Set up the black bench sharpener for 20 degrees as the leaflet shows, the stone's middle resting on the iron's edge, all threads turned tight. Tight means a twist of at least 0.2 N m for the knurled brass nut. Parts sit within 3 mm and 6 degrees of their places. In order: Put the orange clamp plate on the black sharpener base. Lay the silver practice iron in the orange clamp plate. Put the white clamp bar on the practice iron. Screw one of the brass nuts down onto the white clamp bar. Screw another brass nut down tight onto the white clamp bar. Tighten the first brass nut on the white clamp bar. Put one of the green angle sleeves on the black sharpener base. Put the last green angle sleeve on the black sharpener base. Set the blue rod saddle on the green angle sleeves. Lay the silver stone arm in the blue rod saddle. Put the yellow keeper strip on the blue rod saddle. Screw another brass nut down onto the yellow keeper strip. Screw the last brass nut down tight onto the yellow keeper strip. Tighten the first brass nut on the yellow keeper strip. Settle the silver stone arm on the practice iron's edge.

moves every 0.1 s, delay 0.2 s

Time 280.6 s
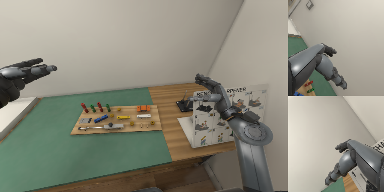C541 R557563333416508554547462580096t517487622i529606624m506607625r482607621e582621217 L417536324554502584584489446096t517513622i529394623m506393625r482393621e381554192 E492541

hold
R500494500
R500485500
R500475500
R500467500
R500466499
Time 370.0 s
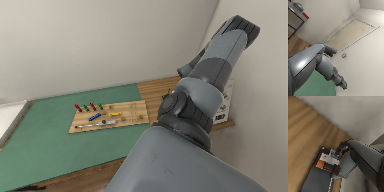C547 R584643389482598493598519506020t517521608i526571609m506544575r487540566e568526331 L373534227472502596595489528096t517513622i529394623m506393625r482393621e449551113 E443548

R500481500
R500489501
R500497500
hold
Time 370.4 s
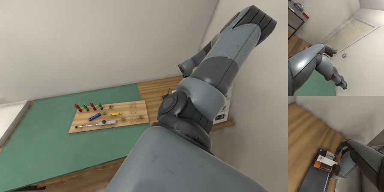C547 R584634389482598493598519506020t517521608i526571609m506544575r487540566e570521327 L373534227472502596595489528096t517513622i529394623m506393625r482393621e449551113 E443548

hold
R500500500
Rt500499503i500504505
Rt500490512i501514514
Rt500476515i502526515
Rt500471510i502528508
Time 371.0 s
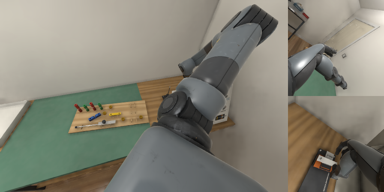C547 R584634389482598493598519506021t517521608i526572610m506544575r487540566e570521327 L373534227472502596595489528096t517513622i529394623m506393625r482393621e449551113 E443548

Rt500476502
Rt500488499i501508499
Rt500495499
Rt500498500
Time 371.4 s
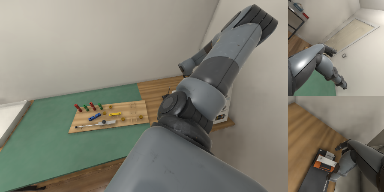C547 R584634389482598493598519506065t517493623i529603624m506544575r487540566e570521327 L373534227472502596595489528096t517513622i529394623m506393625r482393621e449551113 E443548

hold
hold
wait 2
R500487500t500503501i499497501
R499473500t500508502i499491501
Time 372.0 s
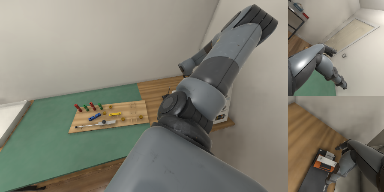C547 R584634389482598493598519506071t517487622i529604624m506544575r487540566e570521327 L373534227472502596595489528096t517513622i529394623m506393625r482393621e449551113 E443548

R495464498503501499500t500511502i499488501
R491460496506503497500t500513501i499489500
R484469493509506495500t500512500i499491499e502482479
R478482492512508494500t500510500i499490500
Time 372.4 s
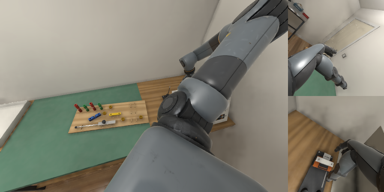C547 R583622388483598496598517506056t517496624i528593626m506544575r487540566e571515321 L373534227472502596595489528096t517513622i529394623m506393625r482393621e449551113 E443548

R476494493514508494500t500511500i499489500
R477500492515508494500t500511500i499488500
R477503492515508495500t500510500i499494500
R476503491515509496500t500508500i500495500
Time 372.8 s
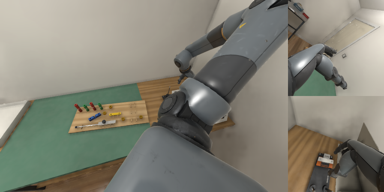C547 R574615386492598517600508497036t517510624i527581625m506544575r487540566e571508314 L373534227472502596595489528096t517513622i529394623m506393625r482393621e449551113 E443548

R472502488514510497500t500499499i500496499
R467502485512511498500t500497500i500497500
R460501482508513501500t500502500i500499500
R455500478503515504500i500497500e501513513
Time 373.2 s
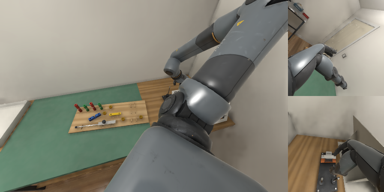C547 R562616382501592539599505485026t517517624i526573625m506544575r487540566e568507316 L373534227472502596595489528096t517513622i529394623m506393625r482393621e449551113 E443548

R455498476498516506500t500502500i500501500
R456498475495515507500t500502500i500501500
R456499475493515508500
R456500475492515508500
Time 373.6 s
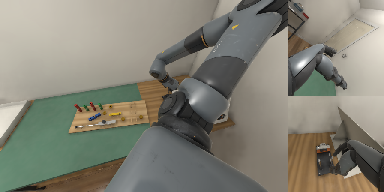C547 R544615372505591541592512464024t517518624i526572625m506544575r487540566e568512321 L373534227472502596595489528096t517513622i529394623m506393625r482393621e449551113 E443548

R457504476492515507500
R459509476492515506500
R461516475491514506500
R463521475490514505500
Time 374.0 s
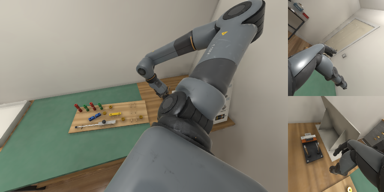C547 R524617360503595530580516442023t517519624i526573625m506544575r487540566e566518329 L373534227472502596595489528096t517513622i529394623m506393625r482393621e449551113 E443548

R465526476490514504500
R467530476490514504500
R469531477490513504500
R472530479491512503500
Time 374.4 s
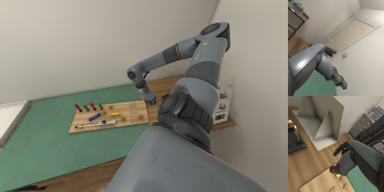C547 R508627348502599515565510424023t517519624i526573625m506544575r487540566e560531339 L373534227472502596595489528096t517513622i529394623m506393625r482393621e449551113 E443548

R477528482493510502500
R483525486495508501500
R489519492497505501500e491513505
R495514496498502501500
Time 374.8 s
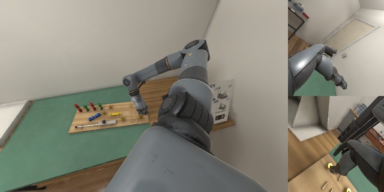C547 R497640338501600502550502414023t517519624i526573625m506544575r487540566e553545346 L373534227472502596595489528096t517513622i529394623m506393625r482393621e449551113 E443548

R498508499
R500504499
R500501499500500500500
hold
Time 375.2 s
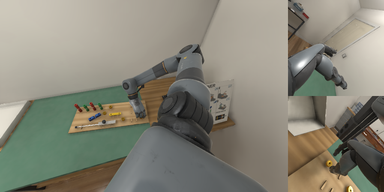C547 R495645337500600500547500412023t517519624i526573625m506544575r487540566e550550348 L373534227472502596595489528096t517513622i529394623m506393625r482393621e449551113 E443548

R500500500
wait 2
R500506500
R500512500
R500515500
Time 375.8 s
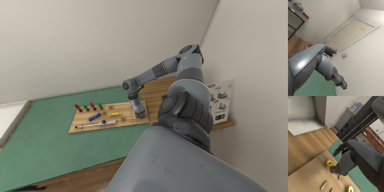C547 R495646337500600500547500412023t517519624i526573625m506544575r487540566e550550348 L373534227472502596595489528096t517513622i529394623m506393625r482393621e449551113 E443548

R500515500
R500511500
R500507500
R500504500
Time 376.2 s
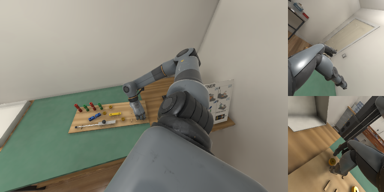C547 R495652336500600499547499412023t517519624i526573625m506544575r487540566e548554348 L373534227472502596595489528096t517513622i529394623m506393625r482393621e449551113 E443548

R500503500
hold
hold
hold
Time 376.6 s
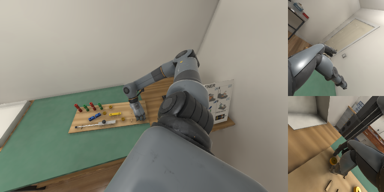C547 R495654337500600500547500412023t517519624i526573625m506544575r487540566e548556348 L373534227472502596595489528096t517513622i529394623m506393625r482393621e449551113 E443548

Rt500505500i500495500
hold
Rt500505500i500495500
Rt500505500i500495500
Rt500505500i500495500
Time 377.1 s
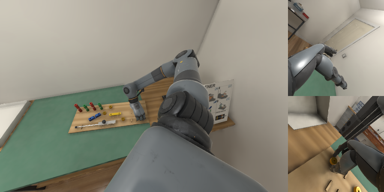C547 R495654337500600500547500412017t517523624i526569625m506544575r487540566e548556348 L373534227472502596595489528096t517513622i529394623m506393625r482393621e449551113 E443548

Rt500505500i500495500
Rt500501500i500499500
Rt500505498i499495498m500500499
Rt501510497i499490497m500500497r500500497
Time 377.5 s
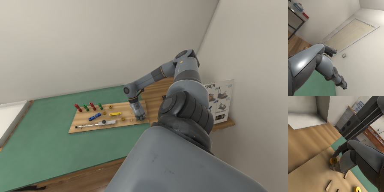C547 R495654337500600500547500412011t517527624i525565625m506544575r487540566e548556348 L373534227472502596595489528096t517513622i529394623m506393625r482393621e449551113 E443548

Rt501513496i499487496
Rm500500497r500500497
Rt502512497i499487496m500500497r500500497
Rt503512497m500500497r500500497
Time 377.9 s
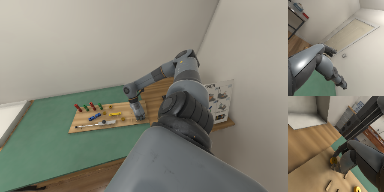C547 R495654337500600500547500412009t516529623i525564625m506544572r487540564e548556348 L373534227472502596595489528096t517513622i529394623m506393625r482393621e449551113 E443548

Rm500500497r500500497
hold
R500499500m500500497r500501497
R500497500
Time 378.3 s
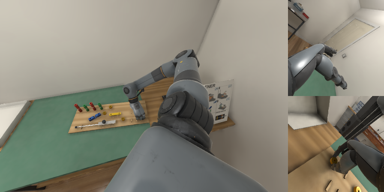C547 R495654337500600500547500412009t515529623i525564625m506544569r487540560e548556348 L373534227472502596595489528096t517513622i529394623m506393625r482393621e449551113 E443548

R500492500
R500485500t504512497m500500497r500501499
R502476501501500500500
R504467502502499500500
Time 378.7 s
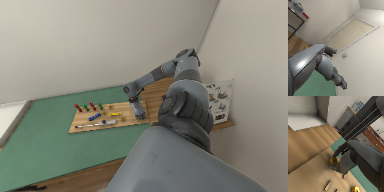C547 R495652336500600500547500412009t516529623i525564625m506544566r487541558e548555348 L373534227472502596595489528096t517513622i529394623m506393625r482393621e449551113 E443548

R510462506505497500500
R518461512508494501500
R525467517511492501500
R529476520514491500500
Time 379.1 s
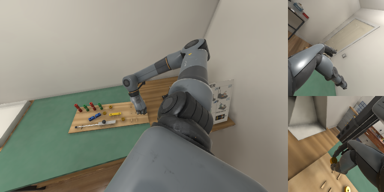C547 R498637339499600506550505414009t517528623i525564625m506544564r487542557e553545346 L373534227472502596595489528096t517513622i529394623m506393625r482393621e449551113 E443548

R531484522515491499500
R532487523514490499500
R534488525513489497500
R537489527511488495500
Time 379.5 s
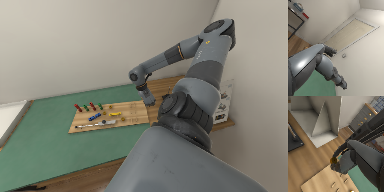C547 R510627349496596526562523425009t517528623i525564625m506544564r487542557e561529338 L373534227472502596595489528096t517513622i529394623m506393625r482393621e449551113 E443548

R539489529508487494500
R540490530504486492500
R541491531501486490500e505491489
R540492531500486490500
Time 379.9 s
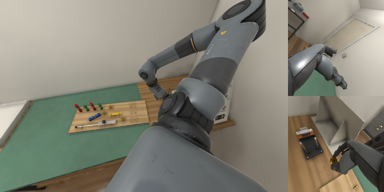C547 R527622362496592539577528442009t517528623i525564625m506544564r487542557e566518328 L373534227472502596595489528096t517513622i529394623m506393625r482393621e449551113 E443548

R540493531499486490500
R540494530497486490500
R539495528495486491500
R538498526494486492500
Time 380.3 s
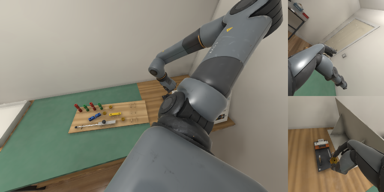C547 R545618376502593538591514460009t517528623i525564625m506544564r487542557e567514324 L373534227472502596595489528096t517513622i529394623m506393625r482393621e449551113 E443548

R536501524492486494500
R535504522490486496500
R532507519489487498500
R530509516488488499500
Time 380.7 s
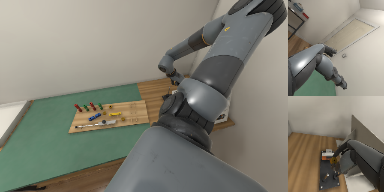C547 R562618388505596528598501480009t517528623i525564625m506544564r487542557e567513324 L373534227472502596595489528096t517513622i529394623m506393625r482393621e449551113 E443548

R529512515487488500500
R528517515488488501500
R523523513490490501500
R516528509493492501500
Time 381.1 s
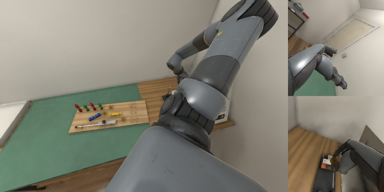C547 R575623394502600509600498499009t517528623i525564625m506544564r487542557e566516327 L373534227472502596595489528096t517513622i529394623m506393625r482393621e449551113 E443548

R509526505496495500500
R504518502
R501510500500500500500
R500505499
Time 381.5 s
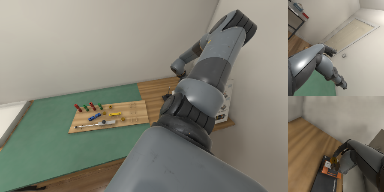C547 R581634398501600499600499509009t517528623i525564625m506544564r487542557e565524332 L373534227472502596595489528096t517513622i529394623m506393625r482393621e449551113 E443548

R500503499
R500502500
hold
hold
